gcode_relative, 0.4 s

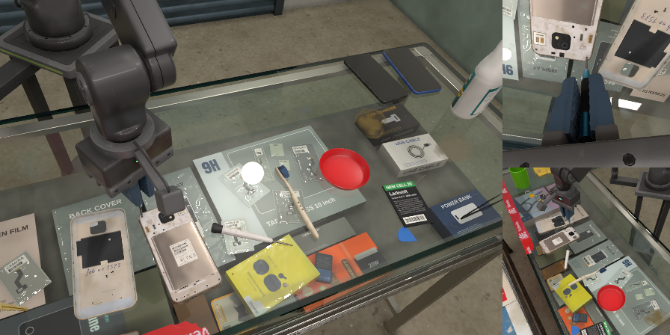R 393 -311 88, 1 0 -100, -32 -95 0, 10. Camera 609 -551 537, -16 60 -79, 92 38 10

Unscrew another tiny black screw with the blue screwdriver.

G91 G1 X0.2 Y1.5 Z-1.1 A-0.2 B-0.1 C48.3 S1.1
